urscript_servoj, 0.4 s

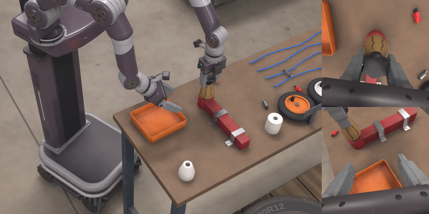R joints -5 39 42 90 130 42 9, 510 -32 142, 49 56 -66, 75 -66 0, 86. L joints -6 68 -9 81 1 39 -22, 561 136 136, 0 -1 -100, 46 89 -1, 45. Torso joints 857. Base. Camera 1111 -1077 1461, -35 56 -75, 82 57 5
servoj([-0.0920, 0.6760, 0.7407, 1.5674, 2.2685, 0.7376, 0.1600]) # right
rq_move(22) # right
servoj([-0.1020, 1.1940, -0.1506, 1.4112, 0.0099, 0.6861, -0.3785]) # left
rq_move(134) # left
set_torso([0.857])
set_base([0.000, 0.000, 0.0000])

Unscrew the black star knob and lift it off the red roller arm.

servoj([-0.0921, 0.6741, 0.7423, 1.5690, 2.2701, 0.7388, 0.1578]) # right
servoj([-0.1037, 1.1765, -0.1237, 1.4017, -0.0006, 0.6905, 0.5148]) # left
rq_move(160) # left
set_base([0.000, 0.000, -0.0001])
